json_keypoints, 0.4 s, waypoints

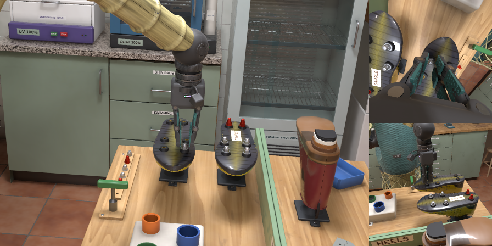R 675 153 191, 0 0 -100, -100 -3 0, 20. Camera 685 -1072 763, -1 92 -40, 100 3 5
{"arm": {"points": [674.7, 152.8, 311.1, 695.0, 153.9, 191.2, 655.2, 152.6, 191.0]}}

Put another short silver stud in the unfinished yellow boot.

{"arm": {"points": [627.7, 177.4, 342.8, 650.1, 185.8, 222.8, 605.7, 168.6, 222.8]}}
